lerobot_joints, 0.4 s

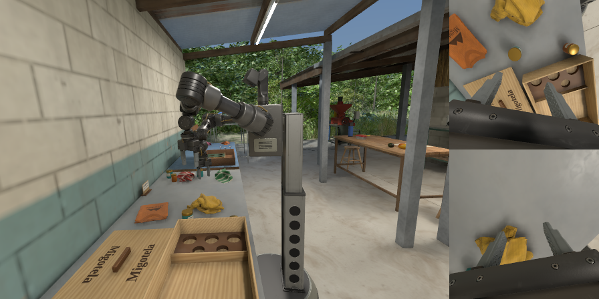R joints 91 9 -110 103 -71 -4 42, 458 -74 149, 0 -1 -100, -62 -78 0, 66. L joints 125 44 -118 130 -72 17 55, 421 294 338, 1 -1 -100, -90 45 -1, 75. Torso joints 837. Base. Camera 69 1284 602, 17 -97 -19, -99 -16 -5
{"right_j1.pos": 90.6, "right_j2.pos": 9.0, "right_j3.pos": -110.2, "right_j4.pos": 102.8, "right_j5.pos": -70.7, "right_j6.pos": -3.9, "right_j7.pos": 41.6, "right_grip.pos": 60, "left_j1.pos": 125.2, "left_j2.pos": 44.4, "left_j3.pos": -118.2, "left_j4.pos": 129.6, "left_j5.pos": -72.0, "left_j6.pos": 17.1, "left_j7.pos": 55.4, "left_grip.pos": 68, "t1.pos": 836.9, "forward.pos": 0.0, "left.pos": 0.0, "turn_left.pos": 0.0}

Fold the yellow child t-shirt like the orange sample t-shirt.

{"right_j1.pos": 86.7, "right_j2.pos": 2.8, "right_j3.pos": -108.8, "right_j4.pos": 95.3, "right_j5.pos": -72.0, "right_j6.pos": -4.7, "right_j7.pos": 57.0, "right_grip.pos": 56, "left_j1.pos": 125.2, "left_j2.pos": 44.5, "left_j3.pos": -118.2, "left_j4.pos": 129.6, "left_j5.pos": -72.0, "left_j6.pos": 17.1, "left_j7.pos": 55.4, "left_grip.pos": 68, "t1.pos": 836.9, "forward.pos": 0.0, "left.pos": 0.0, "turn_left.pos": 0.0}
